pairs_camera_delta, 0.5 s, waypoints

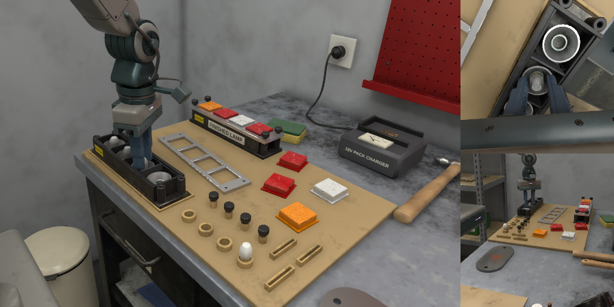R -170 9 714, -4 88 48, -21 46 -86, 24. Base. Camera 415, 5 -88 -48

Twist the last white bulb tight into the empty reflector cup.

position x=+5 y=-15 z=-16 rotation rx=+0.2 ry=+0.2 rz=+0.3 | base forward=+0 left=+0 turn_left=+0.0
